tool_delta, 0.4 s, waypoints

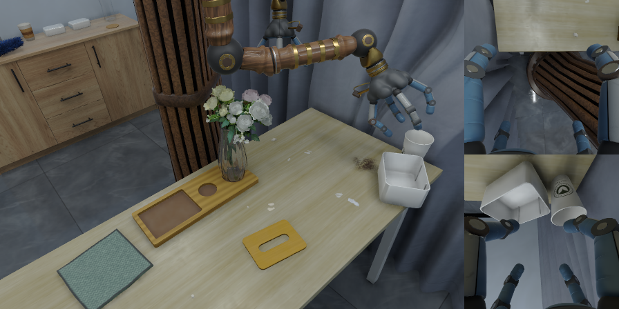R 516 586 840, 52 75 -41, 85 -52 12, 110, tips 0 -65 179, 64 0 179, 0 65 179, -65 0 179. L 168 584 1313, 0 96 -29, -11 -29 -95, 195, tips 0 110 179, 110 0 179, 0 -110 179, -110 0 179. Base. Camera 806, -4 63 77, 100 6 0

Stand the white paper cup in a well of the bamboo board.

R575531547531516501501t500500500i500500500m500500500r500500500 L500500500 B500500500
